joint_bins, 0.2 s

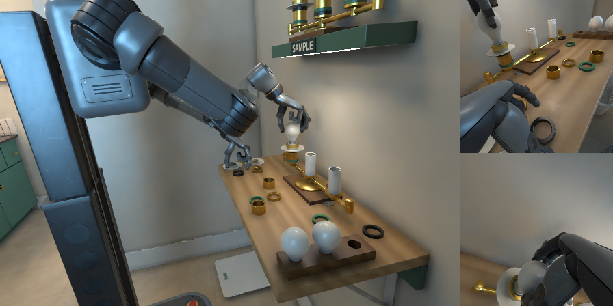R joints 48 11 -57 83 9 -96 86, 605 38 182, 0 0 -100, 92 -40 0, 50, tips 16 13 124, 27 80 125, 6 80 125, -13 42 56. L joints 14 63 -54 115 67 -31 11, 419 142 34, -27 -30 -91, -79 61 4, 47, tips 16 -3 123, 27 -89 124, 6 -44 75, -13 -40 66. Torso joints 778. Base. Camera 124 -769 421, 27 91 -33, 95 -31 -9

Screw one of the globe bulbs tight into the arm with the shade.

131 128 126 126 131 126 135 96 128 128 128 128 128 128 128 128 128 128 128 128 128 128 128 128 129 128 127 123 128 128 128 128 128 128 128 128 128 128 128 128 128 128 128 128
